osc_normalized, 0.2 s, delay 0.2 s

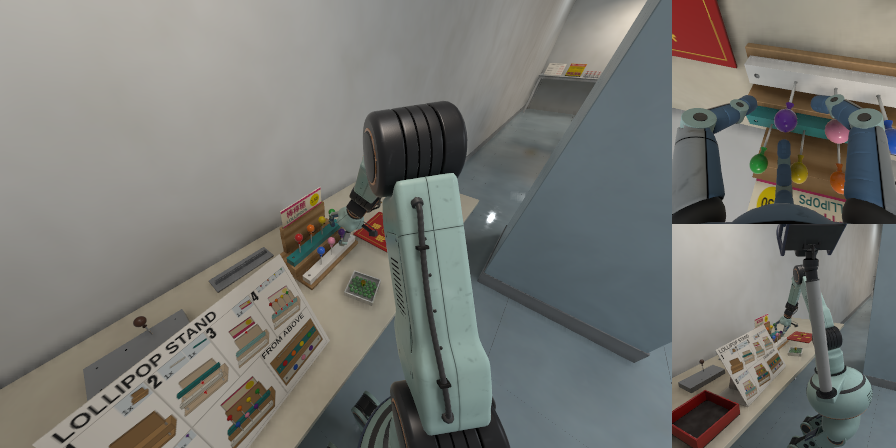R 439 -345 114, 44 -13 -89, 35 94 4, 69, tips 0 -43 147, 37 21 146, -37 21 147. Base. Camera 32 146 670, 52 -58 -63, -75 -67 0

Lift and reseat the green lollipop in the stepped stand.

[0.002, 0.010, 0.279, 0.000, 0.000, 0.000, 0.01, 0.000, 0.000, 0.000, 0.000, 0.000, 0.000, 0.000, 0.000, 0.000, 0.000, 0.000, 0.000]
